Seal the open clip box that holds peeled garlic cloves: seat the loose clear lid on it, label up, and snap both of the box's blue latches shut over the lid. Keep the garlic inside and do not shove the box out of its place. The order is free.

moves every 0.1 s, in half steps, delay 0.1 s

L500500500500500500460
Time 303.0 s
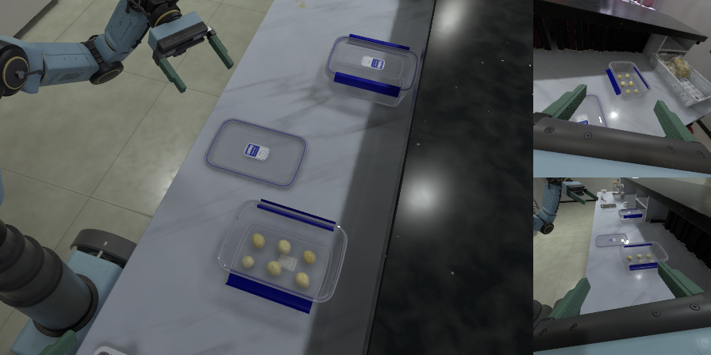C557 R450651277543538582590481462110e375684235 L474652410559541430425494434110e396688461

L507510506501498502460
L517524513507492506460
L527542522509488511460
L537556531511484513460
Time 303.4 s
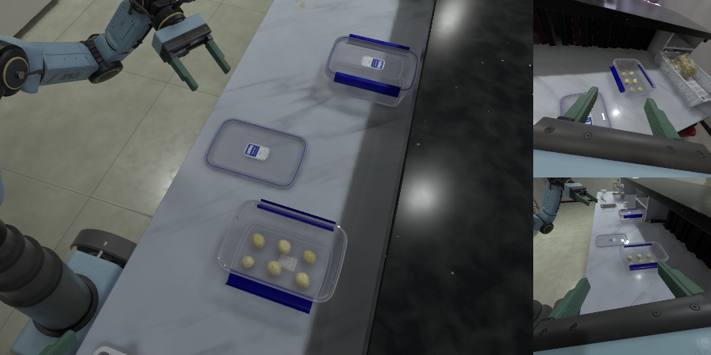C557 R450651277543538582590481462110e375684235 L478657412560547435429493430062e396687462

L544566537513484514472
L547574540513484514500
L549578541513482514500
L547580540513482514500
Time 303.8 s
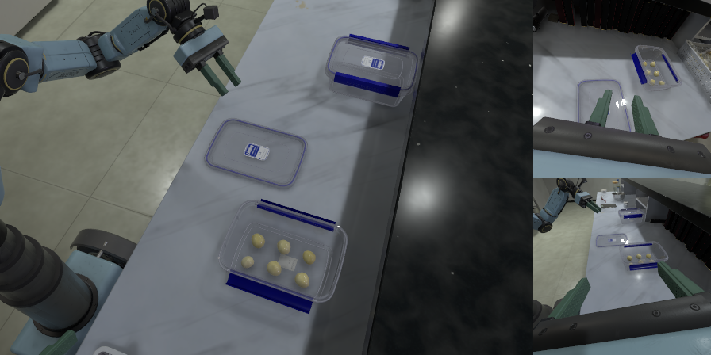C557 R450651277543538582590481462110e375684235 L488673421562559448440493421034e395686463

L546582538513482514500
L545582533513482514500
L541584530513482514500
L539586525513482514500
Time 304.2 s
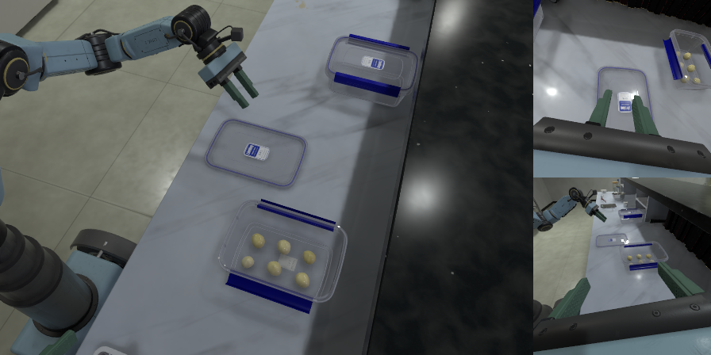C557 R450651277543538582590481462110e375684235 L497689428561569460450494414034e397684463

L532580519513482514500
L523572513513484514500
L516556509511486511500
L510540503510488509500
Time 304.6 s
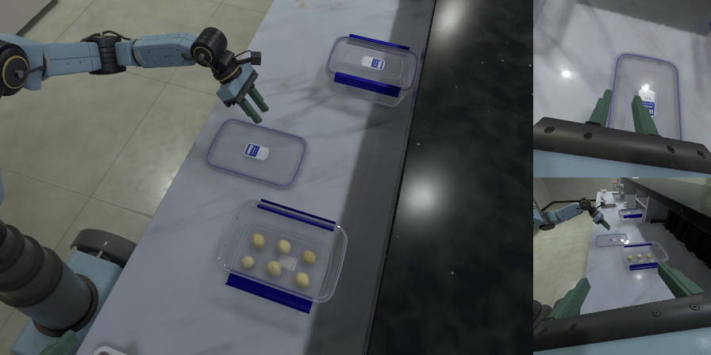C557 R450651277543538582590481462110e375684235 L503707432557578475462498408034e401684462

L504522501507492506500
L500508500
hold
hold
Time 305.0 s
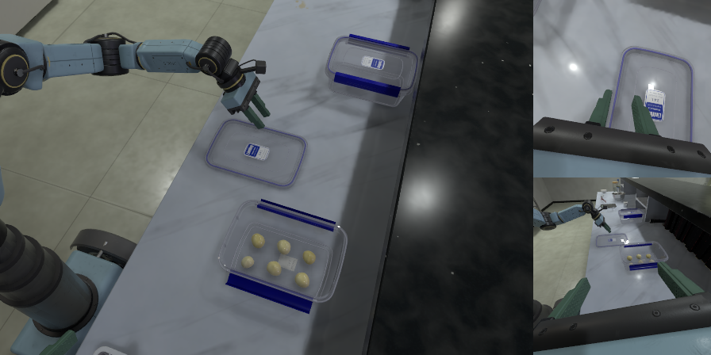C557 R450651277543538582590481462110e375684235 L504711432555581481467500406034e403684461

L502502501
L510512503
L517524505
L517530505500498500500
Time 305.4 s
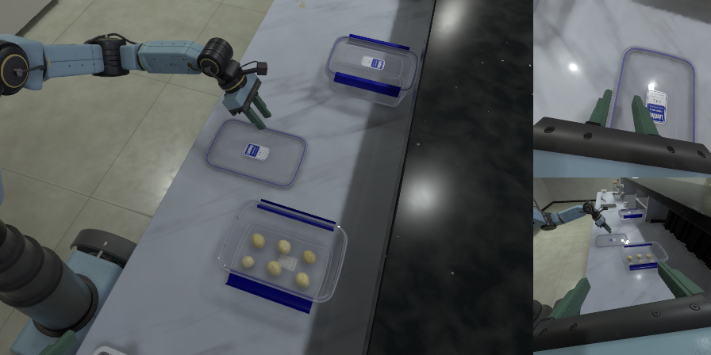C557 R450651277543538582590481462110e375684235 L506713433555581480467500406034e404685460

L511530505e504514487
L505520504
L500514500
hold
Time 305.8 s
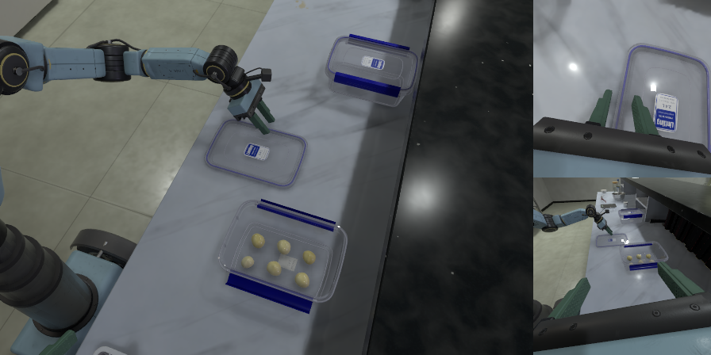C557 R450651277543538582590481462110e375684235 L507718433555581481467500406034e404687458

L500502500
hold
L500500500500500500467
hold
hold
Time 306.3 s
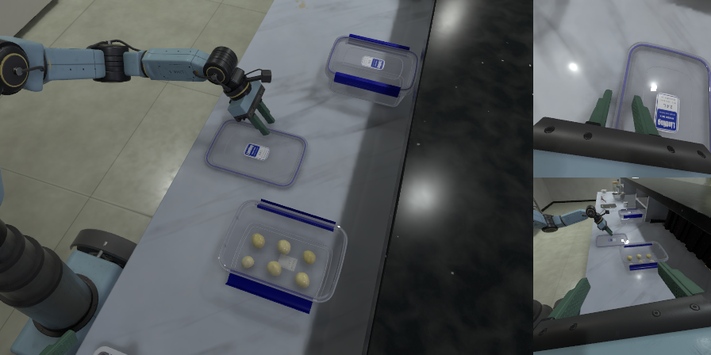C557 R450651277543538582590481462110e375684235 L507719433555581481467500406024e404687458

hold
hold
hold
L500494500
L500484500
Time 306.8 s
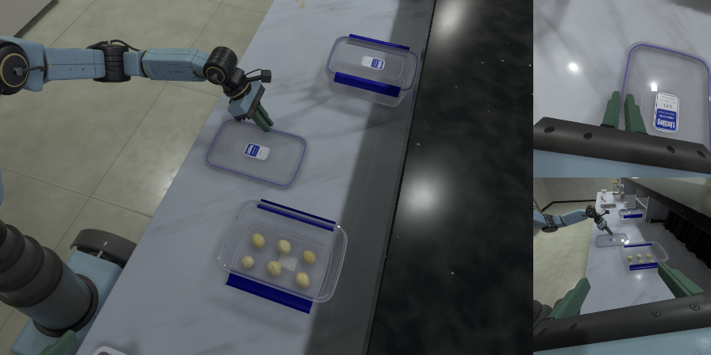C557 R450651277543538582590481462110e375684235 L507719433555581481467500406010e404687458

L501468496
L502454492
L503440480
L507430467
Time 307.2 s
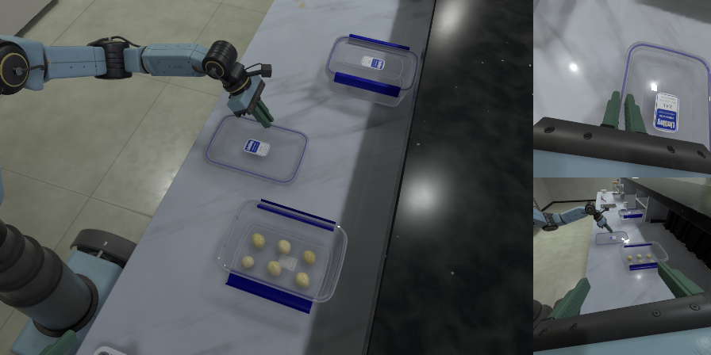C557 R450651277543538582590481462110e375684235 L508711432555581481467500405010e407683460

L510430449500502500500
L513438431e549492474
L517452417
L519464410
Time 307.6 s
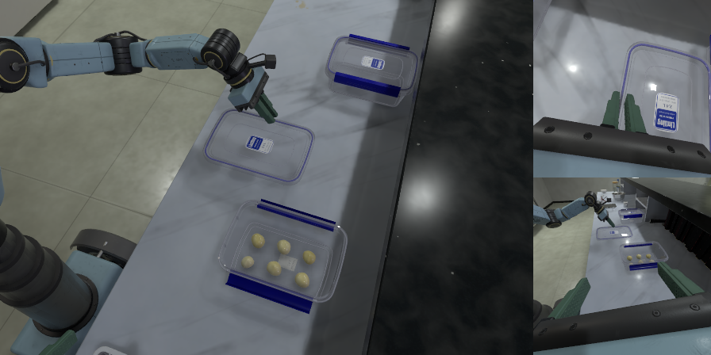C557 R450651277543538582590481462110e375684235 L510696419555581481467500406010e417681455

L518474405500502500500
L519484403
L519490403
L519494403
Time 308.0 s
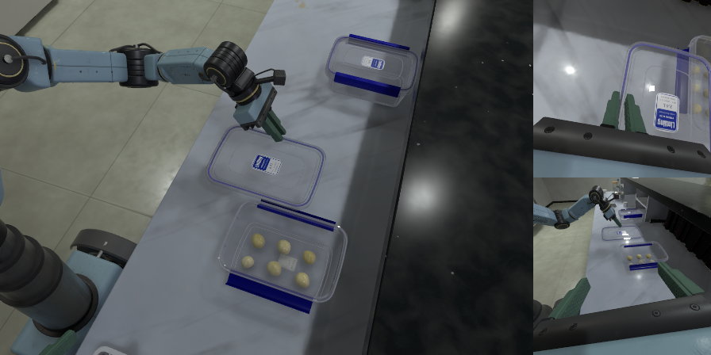C557 R450651277543538582590481462110e375684235 L514692401555581481466501406010e426681446

L519500403e539512426
L519504403501502498500
L517506403
L517506409
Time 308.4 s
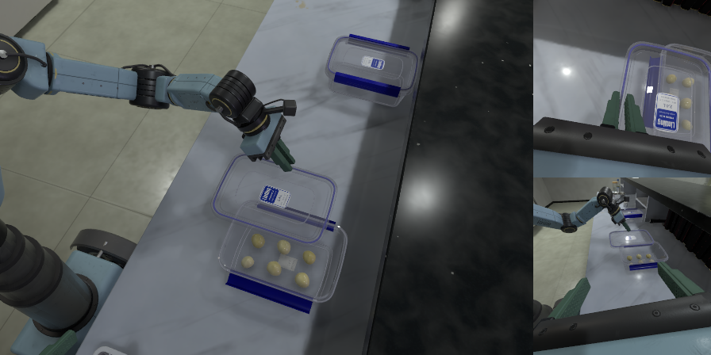C557 R450651277543538582590481462110e375684235 L519692377555581481466502406010e437683426

L516508421
L512510433
L508508448500502500500
L506506464
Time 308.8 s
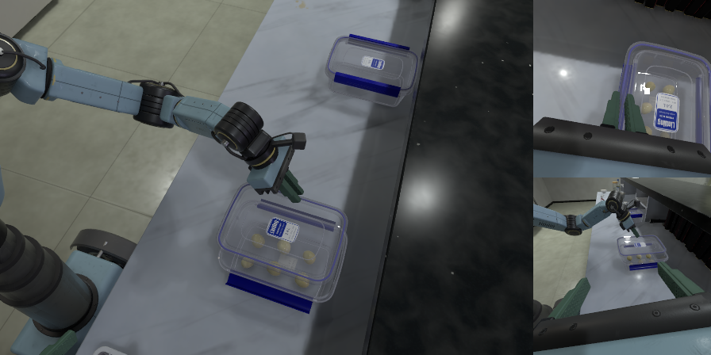C557 R450651277543538582590481462110e375684235 L522694362555581481465502406010e441682416

L503504480
L502502492
hold
hold
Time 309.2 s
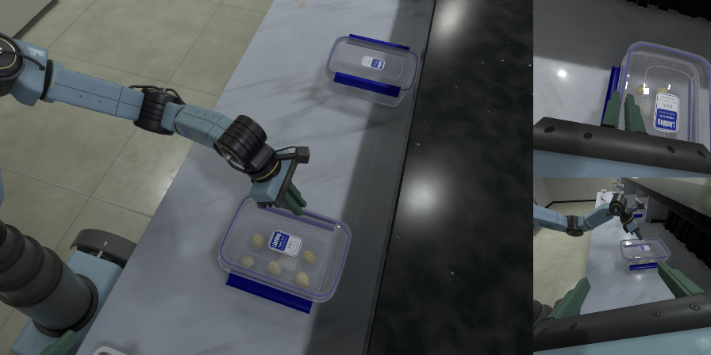C557 R450651277543538582590481462110e375684235 L523695357555581481465502406010e442682412

L497506503498500499500
L494514507498498499500
L496516505
L499514502499498502500
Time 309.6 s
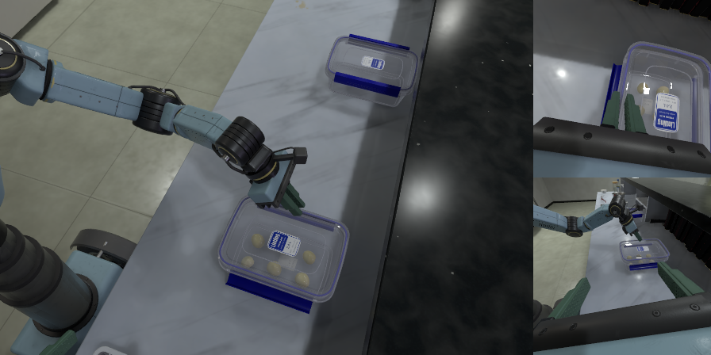C557 R450651277543538582590481462110e375684235 L522697358556581481466501406010e441683413

L499510502
L498508499
L498506499
L500506500
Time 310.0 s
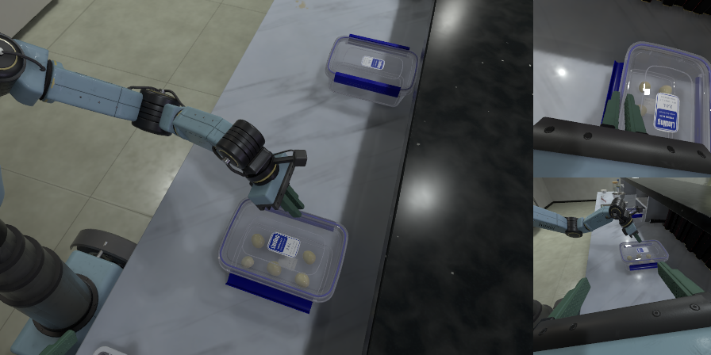C557 R450651277543538582590481462110e375684235 L522699358555581481466501406010e440684413

L500504500
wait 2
L500500500
L500496500
hold
L500494500
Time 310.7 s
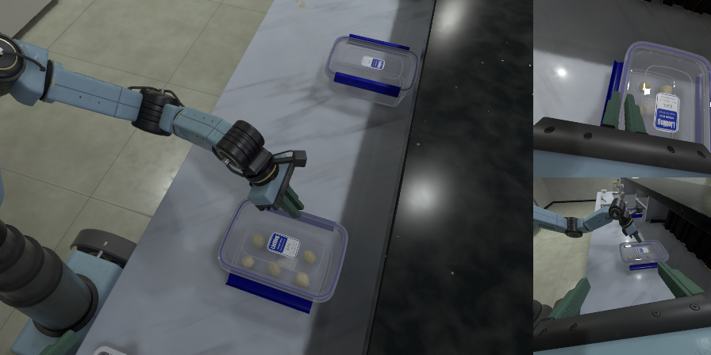C557 R450651277543538582590481462110e375684235 L522699358555581481466501406010e440684413

L500498500
L500502500
L500506500
L500506500
